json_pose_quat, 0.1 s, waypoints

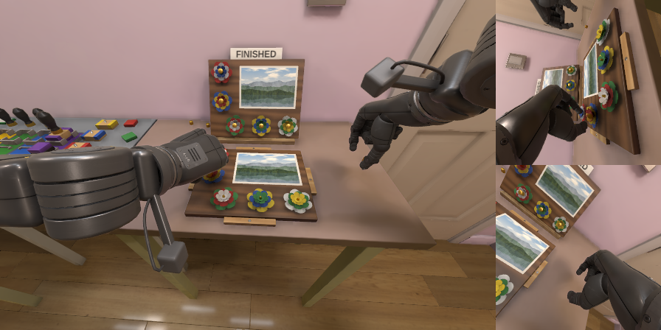R 522 -201 938, 0 0 -100, 100 3 0, 23, tips 15 21 125, 15 73 126, 7 44 74, -10 40 66, -22 39 59. L 507 108 906, 62 25 -75, -55 82 -18, 8, tips 15 -30 124, 16 -62 125, 6 -43 73, -10 -40 65, -21 -39 59. Base. Head 3 26. Camera 240 4 1167, 73 5 -69, 5 -100 -2
{"right": {"position": [0.522, -0.201, 0.938], "rotation": [0.000, 0.698, 0.716, 0.000], "gripper": 0.023, "thumb": [0.015, 0.021, 0.125], "index": [0.015, 0.073, 0.126], "middle": [0.007, 0.044, 0.074], "ring": [-0.010, 0.040, 0.066], "little": [-0.022, 0.039, 0.059]}, "left": {"position": [0.507, 0.108, 0.906], "rotation": [0.354, -0.303, 0.885, 0.017], "gripper": 0.008, "thumb": [0.015, -0.030, 0.124], "index": [0.016, -0.062, 0.125], "middle": [0.006, -0.043, 0.073], "ring": [-0.010, -0.040, 0.065], "little": [-0.021, -0.039, 0.059]}, "base": [0.000, 0.000, 0.000], "head": [0.051, 0.449]}

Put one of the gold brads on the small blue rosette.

{"right": {"position": [0.522, -0.200, 0.938], "rotation": [0.002, 0.698, 0.717, -0.001], "gripper": 0.022, "middle": [0.007, 0.043, 0.073], "ring": [-0.010, 0.040, 0.065]}, "left": {"position": [0.507, 0.108, 0.902], "rotation": [0.352, -0.306, 0.884, 0.016], "gripper": 0.011, "thumb": [0.015, -0.028, 0.125], "index": [0.016, -0.066, 0.126], "middle": [0.006, -0.043, 0.075], "ring": [-0.010, -0.040, 0.066], "little": [-0.021, -0.039, 0.060]}, "base": [0.000, 0.000, -0.001], "head": [0.053, 0.449]}
